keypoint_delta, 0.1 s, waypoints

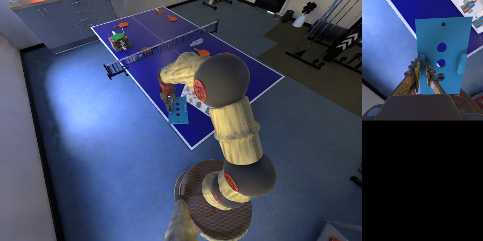R -76 698 499, 0 100 0, 100 0 5, 13. Base. Head -3 60. Camera 1037, 0 87 49, 100 0 0

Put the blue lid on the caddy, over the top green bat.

R500499500515501499488501497 B489554467 E499501
